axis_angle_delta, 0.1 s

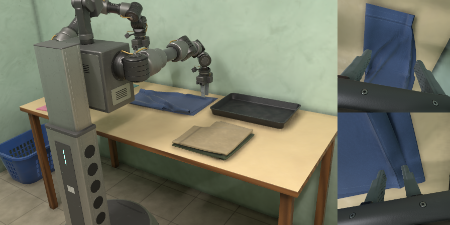R 692 -210 40, -1 0 -100, 100 0 -1, 30. L 557 128 251, 1 0 -100, 100 0 1, 80. Base. Camera -1029 -1250 797, 73 56 -39, 58 -81 -6

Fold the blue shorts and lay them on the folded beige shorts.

right position: -0.1 -0.2 -0.9; rotation: 0.11 -0.97 -0.22 0.1
left position: 0.0 0.0 0.0
base: 0.0 0.0 0.0
